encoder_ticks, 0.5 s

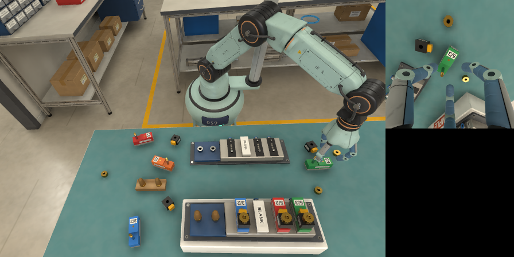R joints -42 27 75 -8 70 40, 420 365 97, 0 0 -100, 100 6 0, 54, tips 0 -35 147, 31 17 147, -30 18 146. Torso joints 157. Base. Camera 857 -22 758, -65 -8 -76, -3 100 -8
1576,2356,2902,1960,2840,2508,54,0,-35,147,31,17,147,-30,18,146,157,0,0,2048

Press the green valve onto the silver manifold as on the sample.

1582,2369,2936,1958,2792,2507,55,0,-35,147,31,18,147,-30,18,147,157,0,0,2048
